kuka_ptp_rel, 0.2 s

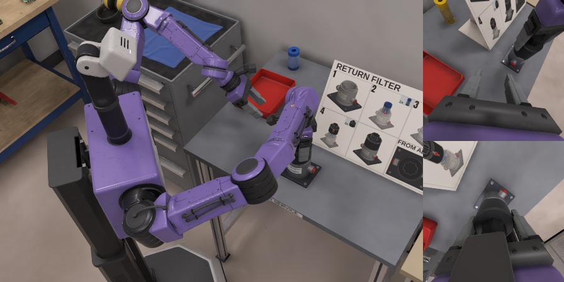R joints 110 10 67 69 87 96 -149, 568 -22 122, 0 0 -100, -13 -99 0, 78. L joints 145 56 42 132 69 49 37, 490 143 173, 56 -30 -77, -48 -88 0, 52. Torso joints 770. Base. Camera 183 -886 1269, 8 65 -75, 96 -26 -11

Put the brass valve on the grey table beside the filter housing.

R: PTP_REL {A1 -0.01, A2 -0.07, A3 -0.01, A4 -0.08, A5 0.01, A6 0.02, A7 -0.02}
R: GRIP(68.7)
L: PTP_REL {A1 0.00, A2 0.06, A3 -0.04, A4 -0.01, A5 0.01, A6 -0.02, A7 -0.06}
